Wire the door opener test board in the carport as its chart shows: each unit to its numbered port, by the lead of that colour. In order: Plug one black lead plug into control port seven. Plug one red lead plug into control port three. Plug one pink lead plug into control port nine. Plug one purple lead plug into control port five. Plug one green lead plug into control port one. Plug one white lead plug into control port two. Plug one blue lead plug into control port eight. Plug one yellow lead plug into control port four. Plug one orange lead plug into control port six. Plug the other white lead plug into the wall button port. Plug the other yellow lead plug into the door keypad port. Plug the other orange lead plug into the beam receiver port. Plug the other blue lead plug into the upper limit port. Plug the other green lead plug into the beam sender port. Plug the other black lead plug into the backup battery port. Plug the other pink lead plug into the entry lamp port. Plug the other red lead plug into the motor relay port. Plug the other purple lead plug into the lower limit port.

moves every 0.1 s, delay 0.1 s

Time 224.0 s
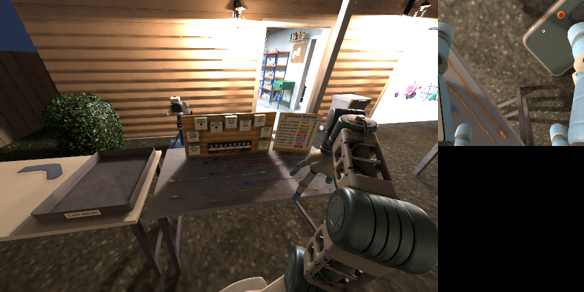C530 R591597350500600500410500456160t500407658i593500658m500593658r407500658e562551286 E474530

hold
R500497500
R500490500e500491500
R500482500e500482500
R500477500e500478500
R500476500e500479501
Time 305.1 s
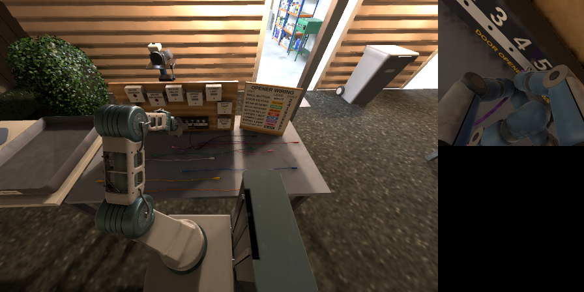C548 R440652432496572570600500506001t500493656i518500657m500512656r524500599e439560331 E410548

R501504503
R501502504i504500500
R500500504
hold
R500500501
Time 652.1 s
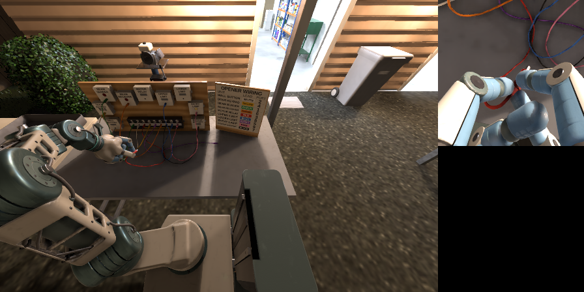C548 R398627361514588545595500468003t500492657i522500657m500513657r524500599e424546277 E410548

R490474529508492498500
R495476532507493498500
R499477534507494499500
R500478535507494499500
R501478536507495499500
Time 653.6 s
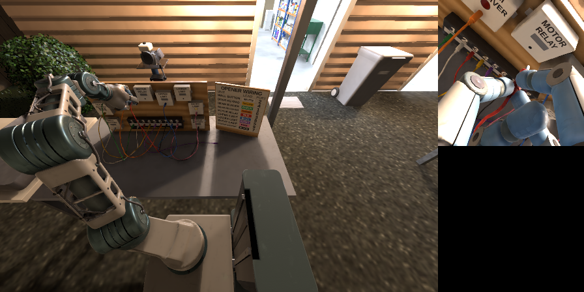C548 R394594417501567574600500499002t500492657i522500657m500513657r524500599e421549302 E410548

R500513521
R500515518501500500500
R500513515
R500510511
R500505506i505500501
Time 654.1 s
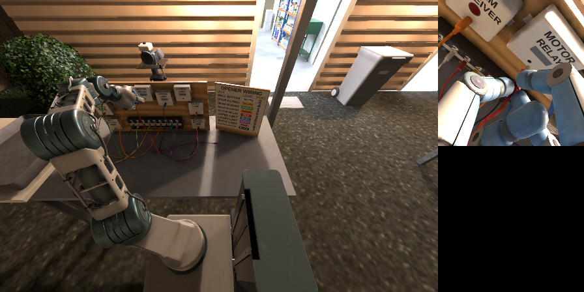C548 R394601427500566575600500500002t500492657i521500657m500513657r524500599e420552311 E410548

Ri507500501
Ri508500501
Ri504500500
Ri498500500
Ri496500499
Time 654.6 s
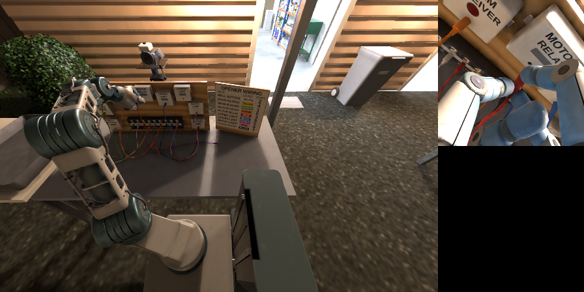C548 R394602428500566575600500500002t500492657i529500658m500513657r524500599e420553313 E410548

R500500501
R501501504497500500500
R502502507494500500500
R502504510491500500500
R503504510491500500500
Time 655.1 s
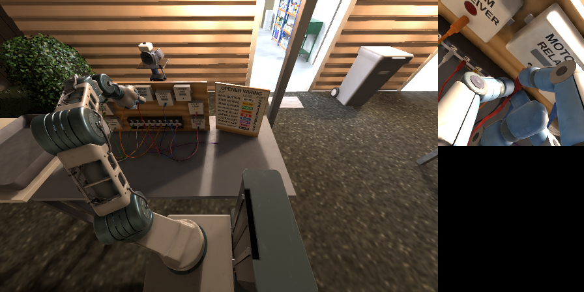C548 R395603430500571571600500500002t500492657i526500657m500513657r524500599e419553316 E410548

R503505508
R503505505498500500500
R502504503
R502504503
R503505503
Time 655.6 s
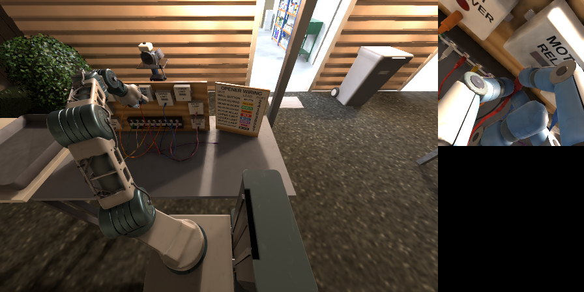C548 R396606433500576566600500500002t500492657i526500657m500513657r524500599e420556323 E410548

R502504503
R501502504
R501500504
R501499504
R500499504
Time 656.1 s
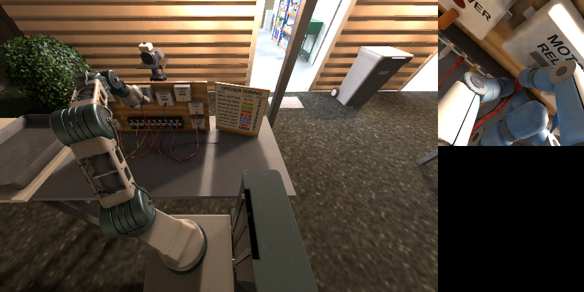C548 R397607434500576565600500500002t500492657i525500657m500513657r524500599e420556325 E410548

hold
hold
R500499504
R500499505
R500499505
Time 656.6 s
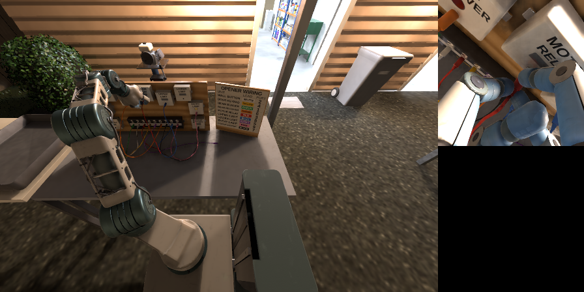C548 R396607435500576565600500500002t500492657i525500657m500513657r524500599e420557325 E410548

R501499505501499500500
R501499507i499500501
R501498508i498500501
R500498508
R501499509
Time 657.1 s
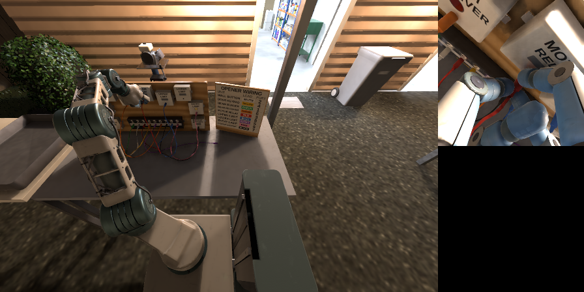C548 R396606436500576565600500501002t500492657i524500658m500513657r524500599e420557326 E410548

hold
R501500508500499501500i500500499
hold
R501500506
hold
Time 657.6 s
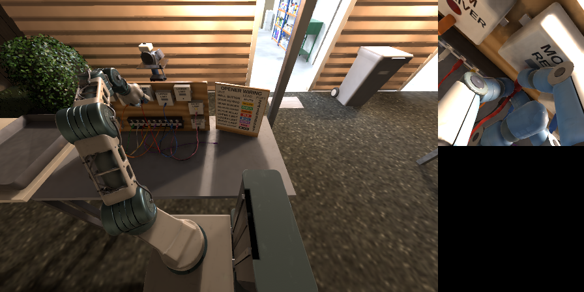C548 R396606437499576565600500502002t500492657i524500657m500513657r524500599e420557328 E410548

hold
R501500504
R501500503
R501500501
R501500499
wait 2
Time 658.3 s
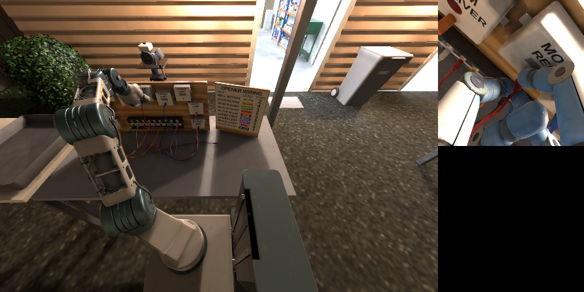C548 R396606436498576565600500502002t500492657i524500657m500513657r524500599e420557326 E410548

Rt500491500m500506500
Rt500491499
Rt500491499m500506500
R499500500t500491501m500505500
Rt500495502m500502500
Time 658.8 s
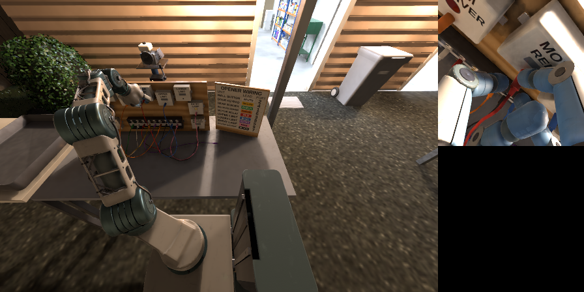C548 R397606436498576565600501502018t500482656i524500657m500519657r524500599e421557326 E410548

Rt500499501
Rm500499500
Rt500501500
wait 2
R501496496
R501491491
R500484482
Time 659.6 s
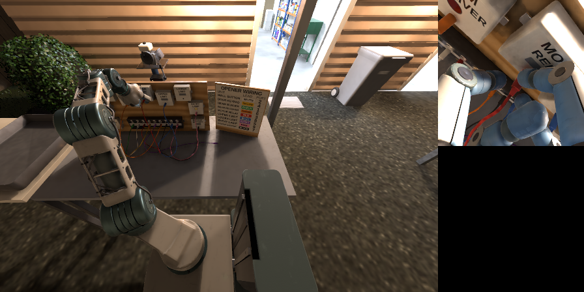C548 R397606435498576565600500502021t500479658i524500657m500519657r524500599e421556325 E410548

R500481472
R500484461t500501500
R501490453m500501501
R501494449
R501495448
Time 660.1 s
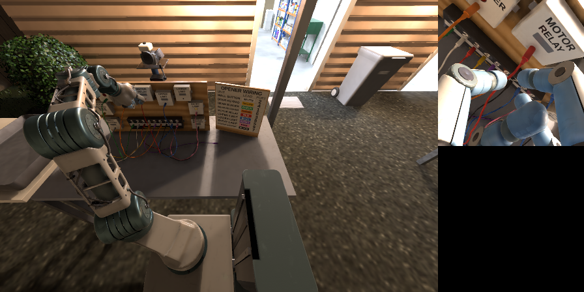C548 R397598419498575566600501502021t500480658i524500657m500520657r524500599e423550309 E410548

R501496448499501499500
R500496449
R500496454
R501497460
R501498472
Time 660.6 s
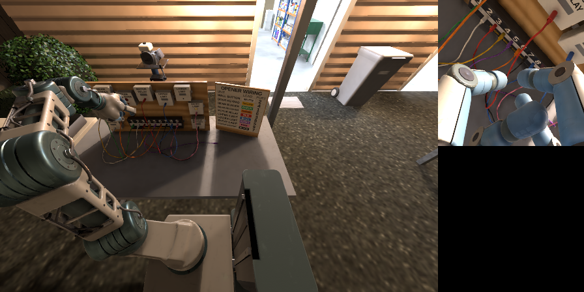C548 R397595392498575566600500502021t500480658i524500657m500521658r524500599e428546285 E410548

R500499483
R500500493
hold
R500500500
hold
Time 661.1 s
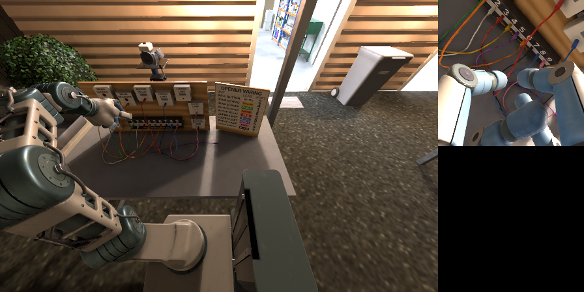C548 R397595383499576565600500501021t500480658i524500657m500521658r524500599e430545278 E410548

hold
B508500500
B522500501
B536500501
B546500501
B553500501
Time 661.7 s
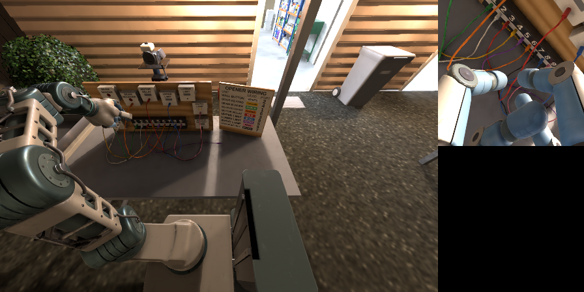C548 R397595383499576565600500502021t500480658i524500657m500521658r524500599e430545278 E410548

B556500501
B554500501
B548500501
B538500501
B525500501
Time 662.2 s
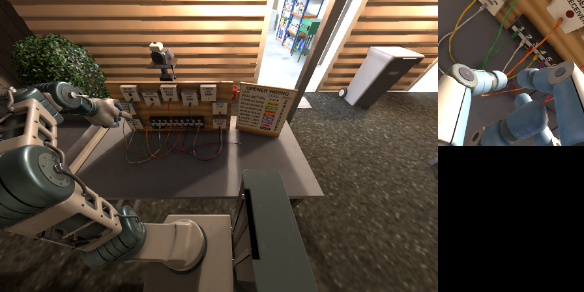C548 R397595383499576565600500501021t500480658i524500657m500521658r524500599e431545278 E410548

B511500500
hold
hold
hold
hold
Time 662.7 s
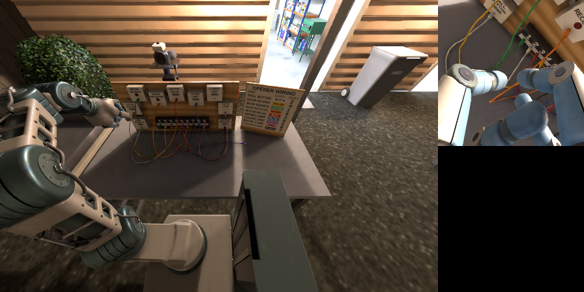C548 R397595383499576565600500501021t500480658i524500657m500521658r524500599e430545278 E410548

R505502500499502500500
R512504500498504500500
R522508501497508500500
R532511501495512500500
R543515502493516501500
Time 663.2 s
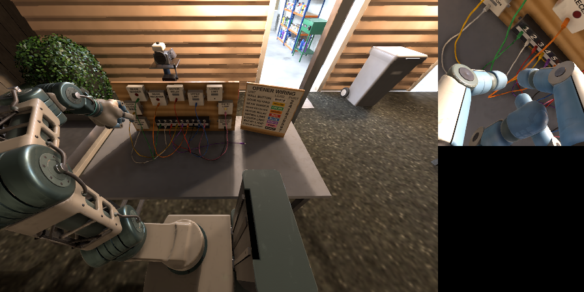C548 R403597383503577563600500495021t500480658i524500657m500521658r524500599e430545278 E410548

R551519502492519502500
R555520502491521502500
R556520502491521503500
R556521502492521503500
R556522502492521504500
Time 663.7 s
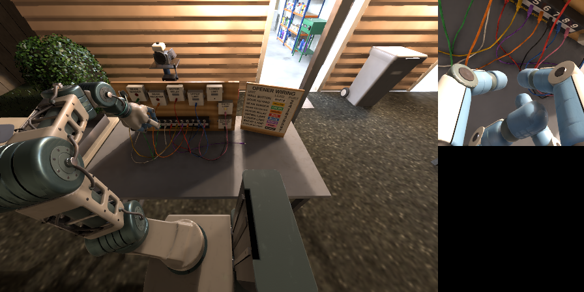C548 R430607383519586547592501461021t500480658i524500657m500521658r524500599e431545284 E410548

R555523502492520504500
R556523502493520505500
R556524502494520506500
R556523502494520506500
R555523502494520506500
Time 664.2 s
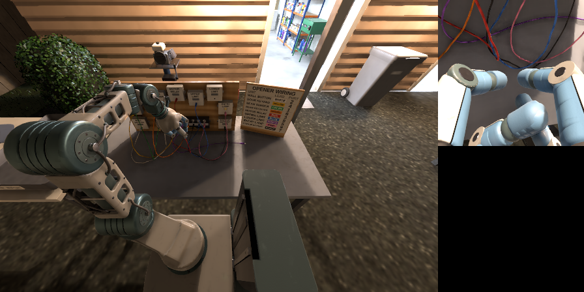C548 R461620384525593526571501429021t500480658i524500657m500521658r524500599e435546298 E410548

R555524502495520507500
R556523504496520507500
R556522508497520507500
R554520516497519508500
R552518524498519508500
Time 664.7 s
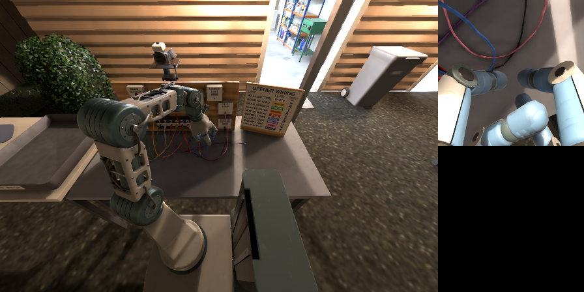C548 R491633386519598508539500408021t500480658i524500657m500521658r524500599e448548319 E410548

R550515531499518507500
R548513535499517507500
R547513537500516507500
R547514538501516506500
R544515536501516506500
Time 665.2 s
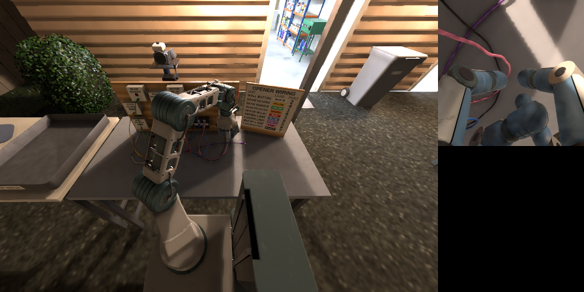C548 R517641402506600499506499400021t500480658i524500657m500521658r524500599e474560344 E410548

R540517533501514506500
R532524526502511505500
R521530518502508503500
R509532511502504502500
R502530507502501501500
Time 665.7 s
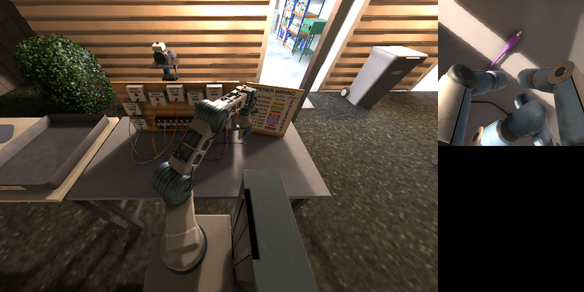C548 R536653417496600499482498402021t500480658i524500657m500521658r524500599e498576359 E410548

R499524503
R498517501
R499508500
hold
R500500500
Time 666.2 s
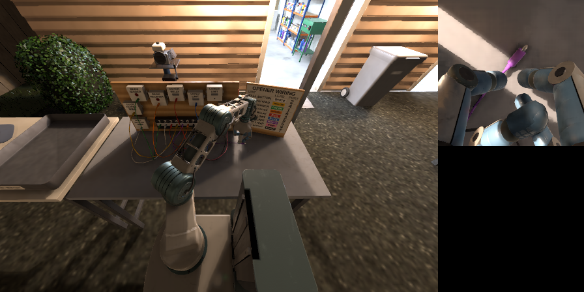C548 R537664419495600501481500402021t500480658i524500657m500521658r524500599e500581361 E410548

hold
hold
R500500500500501500500
Rt500504500i506500499m500495500
R500500500500500500500
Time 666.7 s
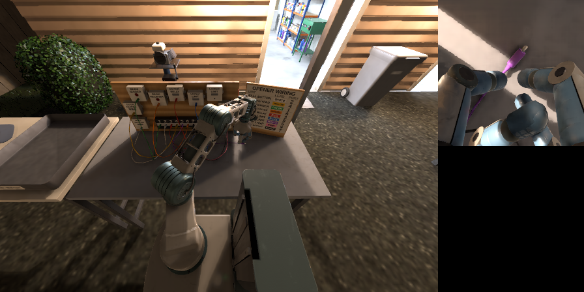C548 R537664419495600501481500402021t500480658i524500657m500520658r524500599e500581361 E410548

Ri507500500
Ri509500501
Ri510500501
Ri510500501
Ri508500500
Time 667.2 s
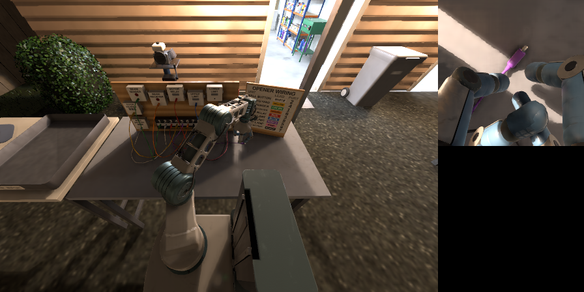C548 R537664419495600501481500402013t500484658i537500657m500516658r524500599e500581361 E410548

hold
hold
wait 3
R499499500
hold
hold
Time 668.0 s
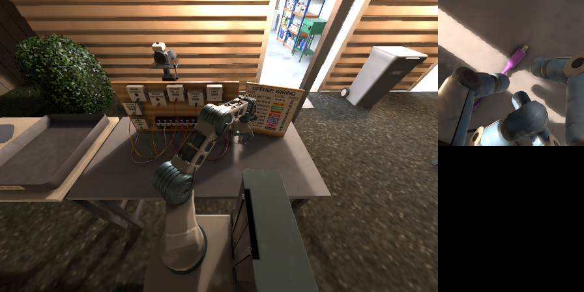C548 R537664419495600501481500402012t500484658i543500657m500516658r524500599e500581361 E410548

hold
R500503501500498500500
R501506502500496500500
R502510505500493500500
R503513507500492500500
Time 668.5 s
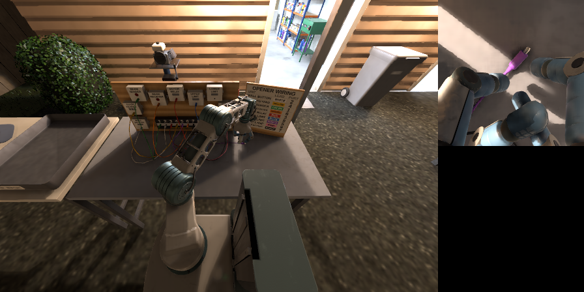C548 R537666419495600501485500401012t500484658i543500657m500516658r524500599e500581362 E410548

R502513505500494500500
R501509502500496500500
R500506501
R501505500
R502505500
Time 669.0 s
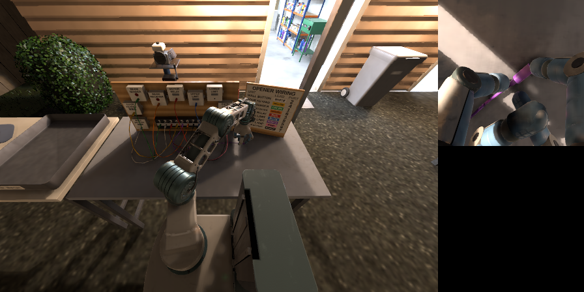C548 R538671421495600500494499400012t500484658i543500657m500516658r524500599e502586364 E410548

hold
R500502500
Ri500500501
hold
hold
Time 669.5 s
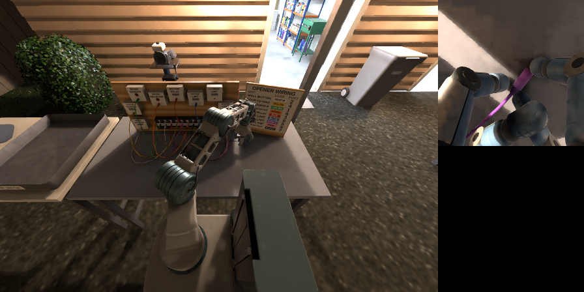C548 R538672421495600500494500400012t500484658i543500658m500516658r524500599e503586365 E410548

Rt500505499m500494497
hold
Rt500505499i499500499m500494497
Rt500506499i500500499m500495498
hold
Rt500506498
